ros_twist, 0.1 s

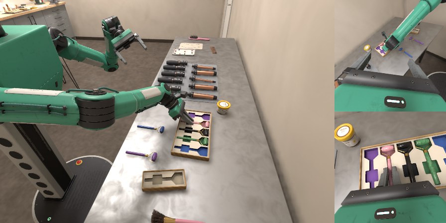R 765 63 27, 69 -11 -72, -16 -99 0, 12. L 487 227 302, 63 -59 -51, -78 -48 -40, 110. Camera 709 -615 630, -7 78 -63, 100 7 -2

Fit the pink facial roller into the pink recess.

right_twist: {linear: {x: -0.003, y: 0.000, z: 0.115}, angular: {x: 0.00, y: 0.00, z: 0.00}}
right_gripper: {position: 0.026}
left_twist: {linear: {x: 0.000, y: 0.000, z: 0.000}, angular: {x: 0.00, y: 0.00, z: 0.00}}
left_gripper: {position: 0.110}
